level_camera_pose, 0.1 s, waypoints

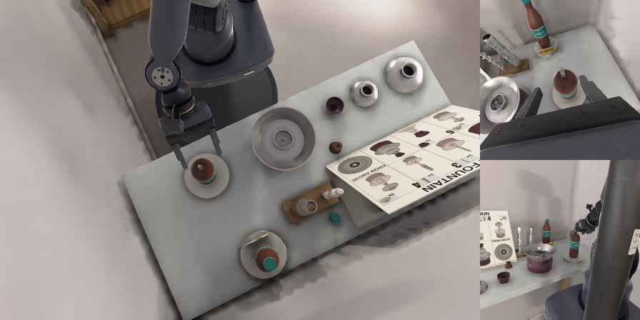R -89 836 141, 27 69 -67, -91 -5 -41, 76. Camera 1871, 0 99 15, 100 0 0
R478709285527569433409495459076

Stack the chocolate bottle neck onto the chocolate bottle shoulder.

R485704290526569432409495459076
